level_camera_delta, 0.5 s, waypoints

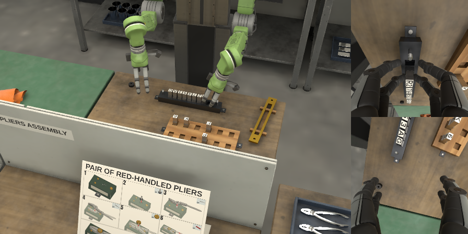R -170 1173 1376, 4 100 -3, 6 -4 -100, 126, tips 18 -74 147, 18 74 147, -18 74 147, -18 -74 147. L 109 1276 1358, -31 94 10, -30 0 -95, 34, tips 18 25 146, 18 -25 146, -18 -13 148, -18 14 148. Base. Camera 1330, -2 71 70, 100 3 0

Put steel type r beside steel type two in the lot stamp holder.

R500500500 L500504500500500500501t500500500i500501500m500490499r500510499 B500500500
